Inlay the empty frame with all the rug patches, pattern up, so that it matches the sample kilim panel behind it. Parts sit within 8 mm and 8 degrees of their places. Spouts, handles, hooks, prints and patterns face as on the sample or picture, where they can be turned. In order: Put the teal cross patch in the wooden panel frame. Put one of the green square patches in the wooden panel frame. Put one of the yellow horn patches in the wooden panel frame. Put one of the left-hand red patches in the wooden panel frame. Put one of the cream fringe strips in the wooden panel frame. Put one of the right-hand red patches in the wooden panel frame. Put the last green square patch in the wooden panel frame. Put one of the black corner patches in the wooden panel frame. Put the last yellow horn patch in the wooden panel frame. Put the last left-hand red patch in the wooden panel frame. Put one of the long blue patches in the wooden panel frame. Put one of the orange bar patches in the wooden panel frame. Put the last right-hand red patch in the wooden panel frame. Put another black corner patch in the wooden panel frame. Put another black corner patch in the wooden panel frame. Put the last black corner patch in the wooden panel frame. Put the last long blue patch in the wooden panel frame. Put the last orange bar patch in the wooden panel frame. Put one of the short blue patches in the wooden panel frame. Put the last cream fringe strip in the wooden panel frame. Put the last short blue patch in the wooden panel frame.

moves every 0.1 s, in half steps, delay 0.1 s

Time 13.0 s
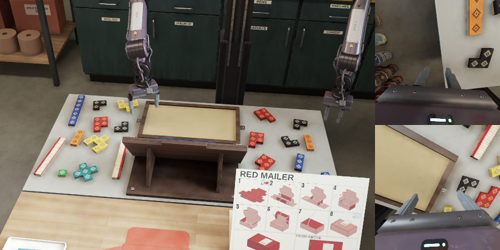C540 R461781606499600500410499457101e457675670 L664789602499600500405500530041e675661649

B531483500
R499498503 B535481500
B539478500
B542477500
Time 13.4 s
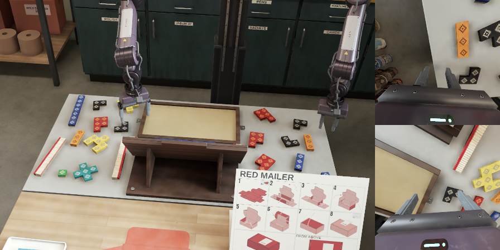C540 R452781591500600500410499457101e447675655 L654789587499600500405500530041e665661635

B544476500
B546475500
B547474500
B547473500
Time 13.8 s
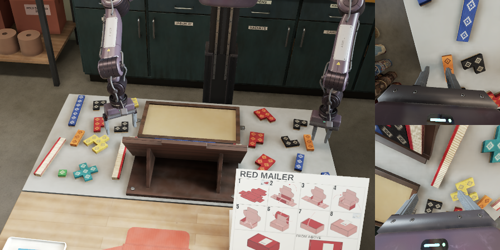C540 R439781571500600500410500457101e434675636 L641789568500600500405500530041e653661615

B547474500
B546475500
B543476500
B540477500
